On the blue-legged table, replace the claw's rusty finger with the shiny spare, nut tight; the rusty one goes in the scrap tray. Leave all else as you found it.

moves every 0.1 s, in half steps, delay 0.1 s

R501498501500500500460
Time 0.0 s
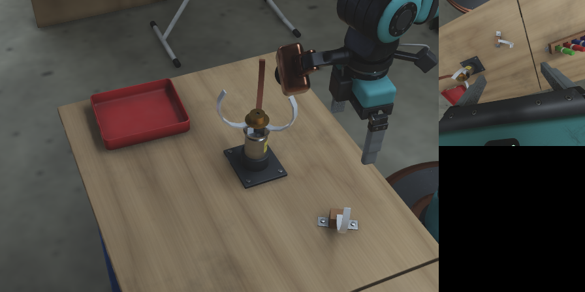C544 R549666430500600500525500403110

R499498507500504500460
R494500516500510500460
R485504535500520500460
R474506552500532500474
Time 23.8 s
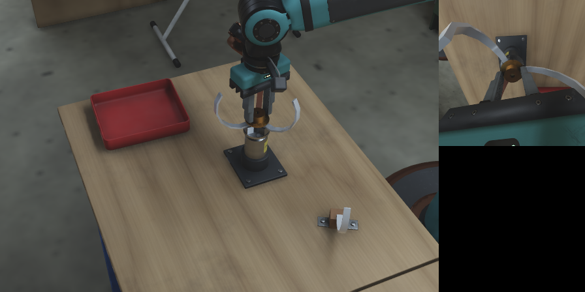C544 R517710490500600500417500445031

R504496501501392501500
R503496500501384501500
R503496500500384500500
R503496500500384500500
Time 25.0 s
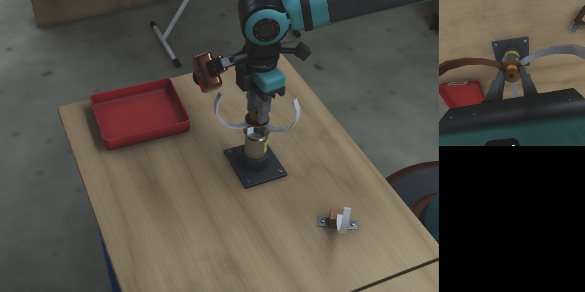C544 R517709490500600500547500412031

R503496500500584500508
R503496500500612500500
R503498500500614500500
R501498501501614499500
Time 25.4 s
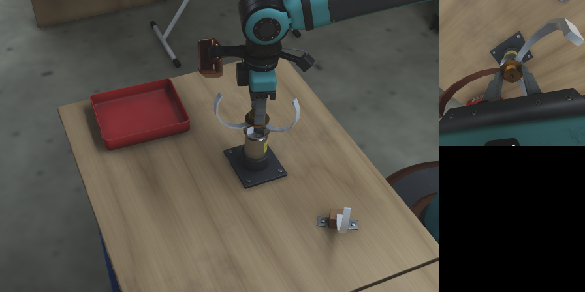C544 R517709490500600499487499401039

R501498501501614499500
R500498500500614500500
R501498499500608500500
R503498500500572500500
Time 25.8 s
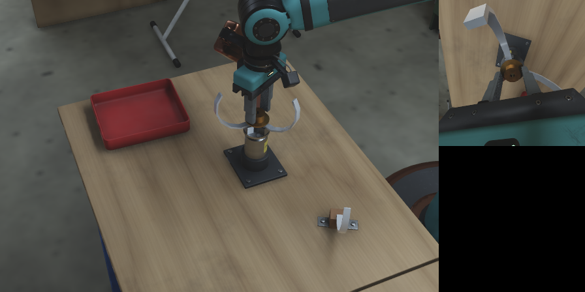C544 R517709490500600500429500429039

R503498500500526500461
R503498500500466500500
R503498500501420499500
R504498501503392500500
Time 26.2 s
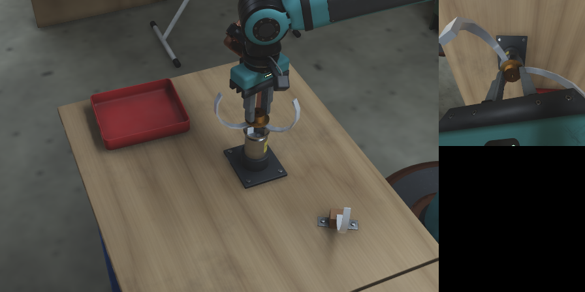C544 R517709490500600499424499435030

R504498501501384501500
R503498500500382500500
R503498500501384499500
R503498500500384500500
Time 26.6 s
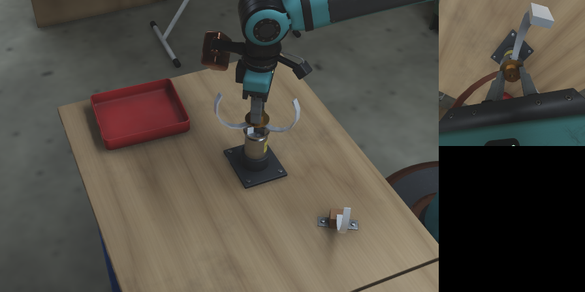C544 R517709490500600500497500400030

R503498500500392500500
R504498501500426500500
R504498501500474500510
R504498501500534500509
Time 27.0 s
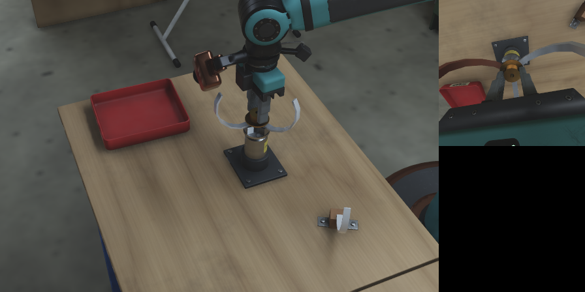C544 R517709490499600500546500411030

R503498500500580500500
R501498499500606500500
R501498499500614500500
R503498500500614500500
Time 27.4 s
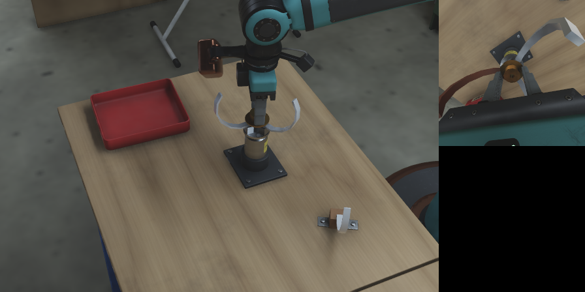C544 R517709490500600500488500401039

R501498501500614500500
R501498501500614500500
R500498500500608500500
R503496500500572500500
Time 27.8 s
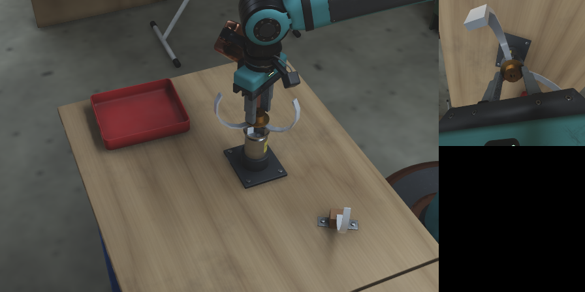C544 R517709490499600500430500429039

R503496500500526500461
R503498500501466499500
R503498500501420499500
R504498501501392499500
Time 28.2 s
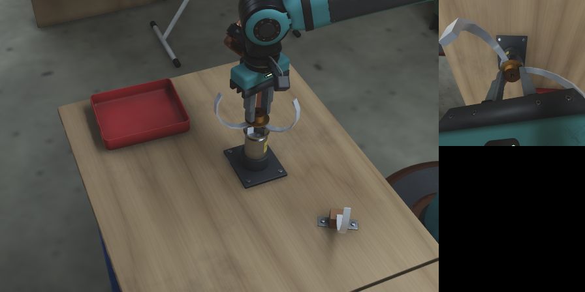C544 R517709490499600500424500435030

R503498500501384499500
R503498500501384499500
R503498500500386500500
R503498500500386500500
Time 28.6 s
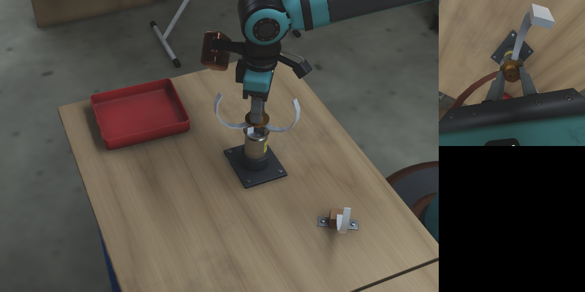C544 R517709490500600500489500401030

R503498500500392500500
R503498500500428500500
R503498500500474500510
R503498500500534500509
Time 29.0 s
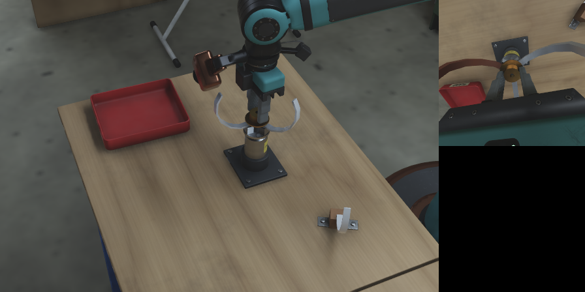C544 R517709490500600500546500411034

R503498500500580500500
R501498501500608500500
R501498501501614501500
R503498500501614501500
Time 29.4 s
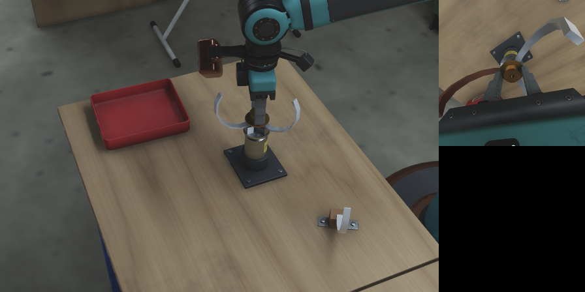C544 R517709490500600500497500400039

R501498499500614500500
R501498499500614500500
R500498500500608500500
R503498500500572500500
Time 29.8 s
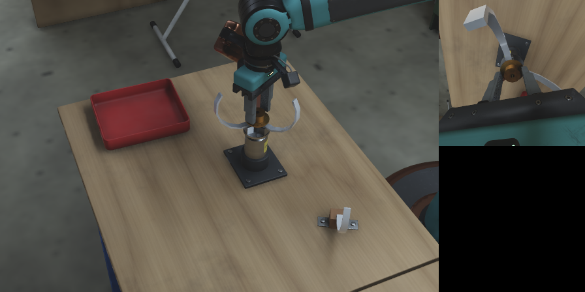C544 R517709490500600500424500435039

R503496500500526500461
R503498500500466500500
R503498500501420499500
R504498501501392499500
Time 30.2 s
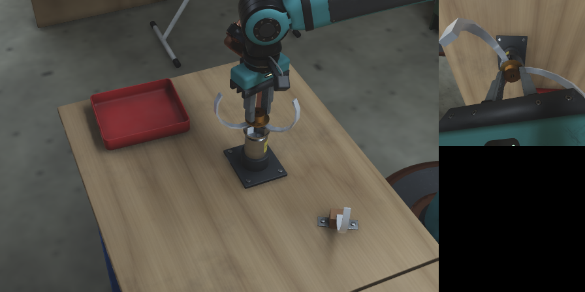C544 R517709490500600500430500429031

R504498501500384500500
R503498500500384500500
R503498500500384500500
R503498500500384500500
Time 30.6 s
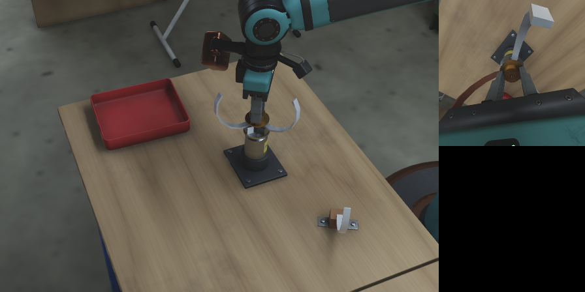C544 R517709490500600500488500401031

R503498500500392500500
R503498500500428500500
hold
R503498500500492500500
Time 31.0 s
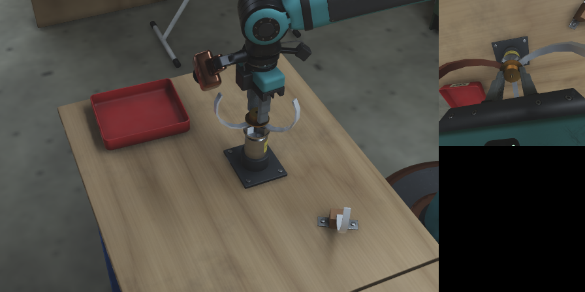C544 R517709490500600500546500411031

hold
hold
R503498500500542500510
R503498500500584500508
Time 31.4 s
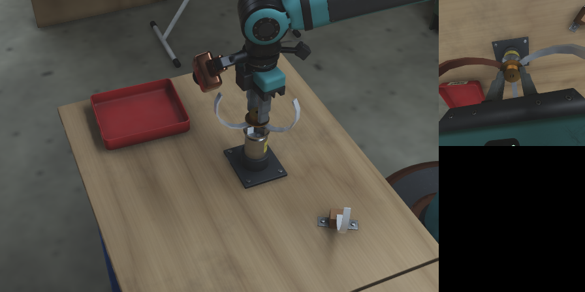C544 R517709490500600500541500409037

R503498500500612500500
R503498500500614500500
R501498501501614501500
R501498501501614501500
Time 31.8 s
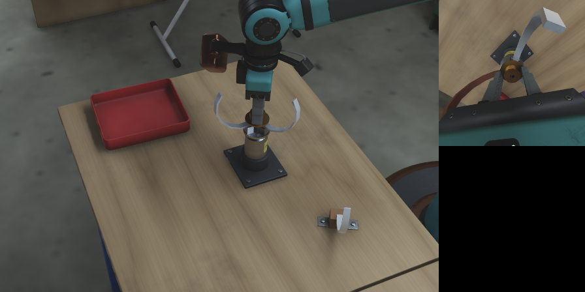C544 R517709490500600499478499402039

R501498499500614500500
R501498499500608500500
R501498499501572499500
R503498500501526499461
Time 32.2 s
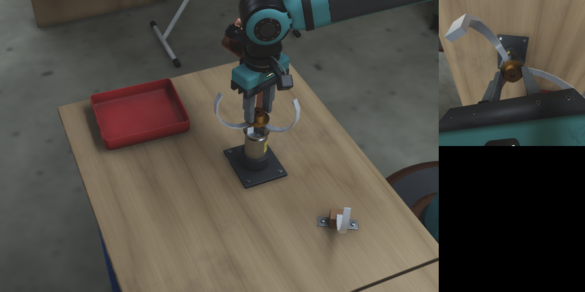C544 R517709490499600500419500441039

R503498500500466500500
R501496501500420500500
R504496501500392500500
R503496500500384500500
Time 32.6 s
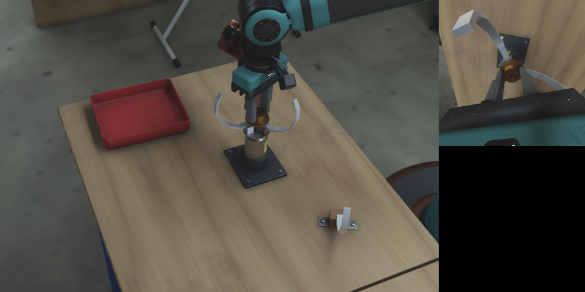C544 R517709490500600500436500423031

R503496500500384500500
R503496500500384500500
R503496500500384500500
R503496500500392500500
